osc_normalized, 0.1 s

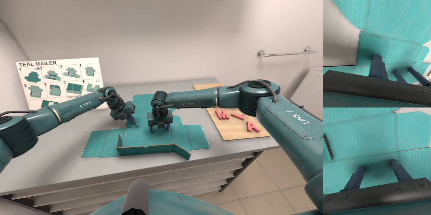R 517 -64 857, 15 0 -99, 2 -100 0, 70. L 581 67 862, 1 -41 -91, -6 -91 41, 0. Base. Head -9 41. Camera 110 -12 1360, 75 -11 -66, -15 -99 0

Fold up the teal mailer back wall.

[0.026, -0.079, 0.058, -0.001, 0.019, -0.021, 0.44, 0.000, 0.000, 0.000, 0.000, 0.000, 0.000, 0.99, 0.000, 0.000, 0.000, 0.000, 0.000]
